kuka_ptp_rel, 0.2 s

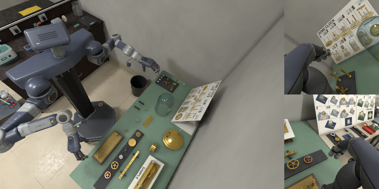R joints 69 95 -83 127 49 -89 117, 469 -281 216, 39 16 -91, 60 -79 12, 65, tips 15 7 125, 24 86 125, 6 89 125, -10 40 66, -21 39 59. L joints 100 80 -70 125 53 -66 37, 439 418 257, 35 20 -91, -89 -21 -39, 96, tips 15 12 123, 21 -106 124, 4 -106 125, -13 -107 122, -28 -104 102. Torso joints 530. Base. Camera 780 -259 1108, -27 46 -85, 81 59 7

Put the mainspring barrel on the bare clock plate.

R: PTP_REL {A1 -3.35, A2 0.23, A3 -2.97, A4 -2.83, A5 -0.34, A6 4.38, A7 -5.88}
R: GRIP(64.5)
R: SET_thumb({thumb_x 0.0, thumb_y 0.9, thumb_z 0.6})
R: SET_index({index_x 0.8, index_y -0.5, index_z 0.0})
R: SET_middle({middle_x 0.0, middle_y -1.1, middle_z 0.0})
R: SET_ring({ring_x 0.0, ring_y -0.8, ring_z 0.5})
R: SET_little({little_x 0.3, little_y 0.0, little_z 0.7})
L: PTP_REL {A1 0.09, A2 -0.18, A3 -0.20, A4 0.06, A5 -0.21, A6 0.11, A7 -0.02}
SET_torso({t1 1.1})
